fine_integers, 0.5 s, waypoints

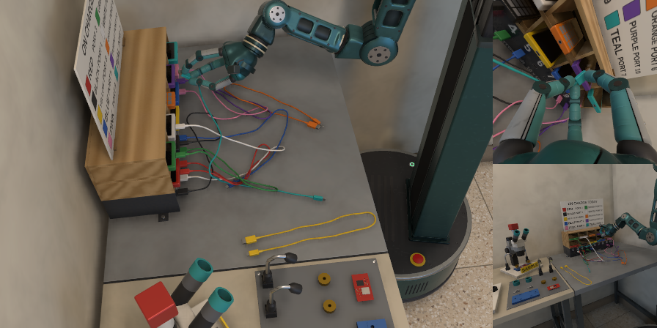R 566 125 163, 92 21 -33, 36 -78 51, 14, tips 0 -9 153, 23 13 155, -9 5 153. Base. Camera 245 1081 1058, 13 -61 -78, -99 -14 -6
56587,12544,16252,22270,9287,16838,1373,0,-913,15318,2283,1318,15489,-866,500,15338,0,0,0

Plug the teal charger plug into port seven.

58689,13036,16371,22659,8959,16980,12,0,-243,15025,1620,940,15239,77,-67,14787,3,0,-1
